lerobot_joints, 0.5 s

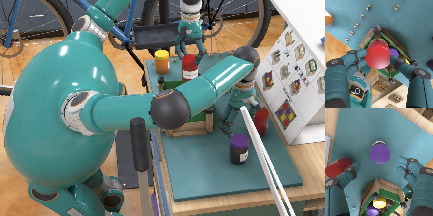R joints 139 76 -104 97 -63 87 14, 509 -248 1030, -1 1 -100, -87 -50 0, 77, tips 0 -48 145, 12 46 146, -12 46 146. L joints 148 58 -94 104 -53 87 21, 416 65 1088, -1 0 -100, 62 -79 0, 45, tips 0 31 145, 12 -31 146, -12 -32 146. Torso joints 410. Base. Camera 177 -1278 1935, 8 78 -62, 99 -13 -4
{"right_j1.pos": 139.4, "right_j2.pos": 75.7, "right_j3.pos": -104.1, "right_j4.pos": 96.6, "right_j5.pos": -63.1, "right_j6.pos": 86.6, "right_j7.pos": 14.5, "right_grip.pos": 61, "right_thumb_x.pos": 0.0, "right_thumb_y.pos": -47.7, "right_thumb_z.pos": 145.2, "right_index_x.pos": 11.5, "right_index_y.pos": 46.3, "right_index_z.pos": 146.4, "right_middle_x.pos": -11.5, "right_middle_y.pos": 46.1, "right_middle_z.pos": 146.5, "left_j1.pos": 148.4, "left_j2.pos": 57.7, "left_j3.pos": -93.8, "left_j4.pos": 104.2, "left_j5.pos": -53.2, "left_j6.pos": 86.9, "left_j7.pos": 21.2, "left_grip.pos": 36, "left_thumb_x.pos": 0.0, "left_thumb_y.pos": 30.5, "left_thumb_z.pos": 144.6, "left_index_x.pos": 11.5, "left_index_y.pos": -31.5, "left_index_z.pos": 146.0, "left_middle_x.pos": -11.5, "left_middle_y.pos": -32.4, "left_middle_z.pos": 146.4, "t1.pos": 410.2, "forward.pos": 0.0, "left.pos": 0.0, "turn_left.pos": 0.0}

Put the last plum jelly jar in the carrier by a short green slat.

{"right_j1.pos": 139.1, "right_j2.pos": 76.2, "right_j3.pos": -104.3, "right_j4.pos": 95.8, "right_j5.pos": -63.6, "right_j6.pos": 86.8, "right_j7.pos": 13.2, "right_grip.pos": 61, "right_thumb_x.pos": 0.0, "right_thumb_y.pos": -47.2, "right_thumb_z.pos": 145.3, "right_index_x.pos": 11.5, "right_index_y.pos": 46.7, "right_index_z.pos": 146.4, "right_middle_x.pos": -11.5, "right_middle_y.pos": 46.0, "right_middle_z.pos": 146.4, "left_j1.pos": 148.2, "left_j2.pos": 57.8, "left_j3.pos": -93.8, "left_j4.pos": 104.5, "left_j5.pos": -53.3, "left_j6.pos": 86.6, "left_j7.pos": 21.1, "left_grip.pos": 25, "left_thumb_x.pos": 0.0, "left_thumb_y.pos": 0.9, "left_thumb_z.pos": 133.7, "left_index_x.pos": 11.5, "left_index_y.pos": -7.7, "left_index_z.pos": 139.1, "left_middle_x.pos": -11.5, "left_middle_y.pos": -7.6, "left_middle_z.pos": 139.5, "t1.pos": 411.0, "forward.pos": 0.0, "left.pos": 0.1, "turn_left.pos": 0.0}
